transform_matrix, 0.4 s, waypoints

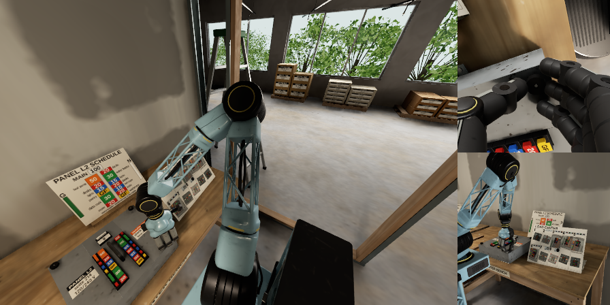R 427 -26 114, 0 0 -100, -93 37 0, 20, tips 0 -20 175, 30 15 177, 0 23 178, -30 16 177. Base. Camera -12 128 836, 44 -70 -56, -84 -53 0
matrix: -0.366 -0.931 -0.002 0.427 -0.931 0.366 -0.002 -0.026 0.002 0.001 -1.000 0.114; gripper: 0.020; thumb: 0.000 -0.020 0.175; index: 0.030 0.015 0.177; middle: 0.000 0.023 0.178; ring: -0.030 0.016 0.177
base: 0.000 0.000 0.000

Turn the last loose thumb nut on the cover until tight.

matrix: -0.934 -0.357 -0.003 0.426 -0.357 0.934 -0.001 -0.027 0.003 0.000 -1.000 0.115; gripper: 0.004; thumb: 0.000 -0.003 0.168; index: 0.030 0.008 0.175; middle: 0.000 0.011 0.174; ring: -0.030 0.009 0.175
